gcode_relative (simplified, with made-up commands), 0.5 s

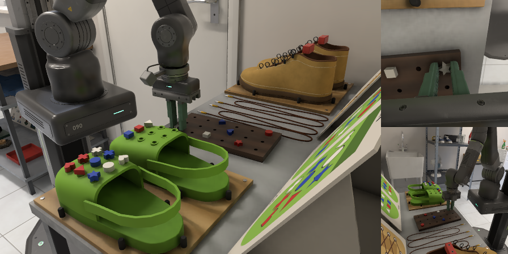R 387 99 20, 1 0 -100, -98 -22 -1, 18. Camera 926 -365 365, -65 61 -45, 70 72 -4

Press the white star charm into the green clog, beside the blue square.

G91 G1 X4.6 Y-8.9 Z46.7 A0.0 B0.0 C-0.5 S0.0
